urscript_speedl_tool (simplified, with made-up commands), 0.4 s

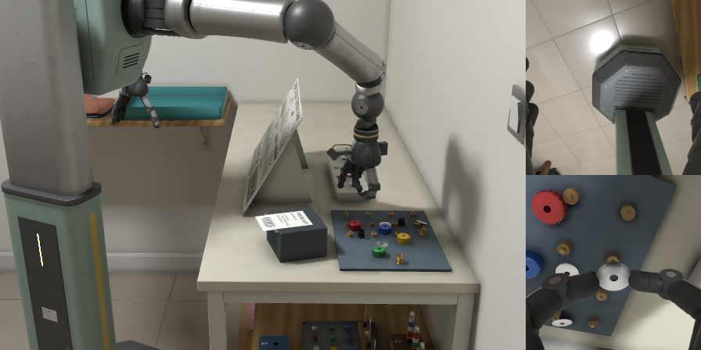R 243 651 1494, 0 100 0, -31 0 95, 21, tips 0 -20 129, 23 83 143, 0 19 130, -23 92 138. L -408 609 2006, 0 100 0, 90 0 -44, 126, tips 0 76 145, 23 -74 147, 0 -74 147, -23 -74 147. Base. Camera 721, 0 37 93, 100 1 0

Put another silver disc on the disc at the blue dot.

right: speedl(in_tool([-0.019, 0.054, -0.012, 0.00, 0.01, -0.68]), a=5)
right: rq_move(242)
right: set_thumb([0.000, 0.000, 0.000])
right: set_index([0.000, 0.000, 0.000])
right: set_middle([0.000, 0.000, 0.000])
right: set_ring([0.000, 0.000, 0.000])
left: speedl(in_tool([0.000, 0.000, 0.000, 0.00, 0.00, 0.00]), a=5)
left: rq_move(0)
left: set_thumb([0.000, 0.000, 0.000])
left: set_index([0.000, 0.000, 0.000])
left: set_middle([0.000, 0.000, 0.000])
left: set_ring([0.000, 0.000, 0.000])
set_base([0.000, 0.000, 0.000])
